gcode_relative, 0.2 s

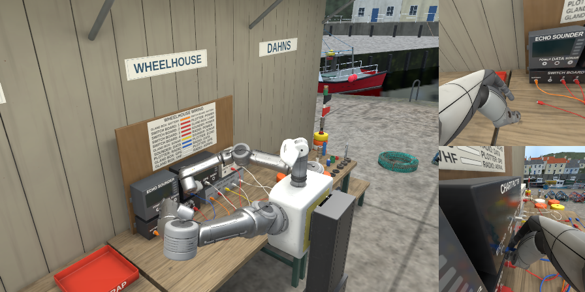R 770 -30 185, 58 -7 -81, -5 -100 6, 0, tips 17 41 133, 17 65 136, 7 48 68, -11 46 60. L 498 345 253, 17 -39 -91, -91 -41 0, 16, tips 15 -28 134, 16 -74 135, 7 -47 80, -11 -44 71. Base. Camera -456 1078 1168, 61 -69 -38, -76 -65 -3

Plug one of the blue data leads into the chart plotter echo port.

T1 G91 G1 X3.8 Y0.0 Z-0.7
T1 M100 (thumb) -1.0 0.1 0.0
T2 G91 G1 X0.0 Y0.0 Z0.0 A0.0 B0.0 C0.0 S15.9
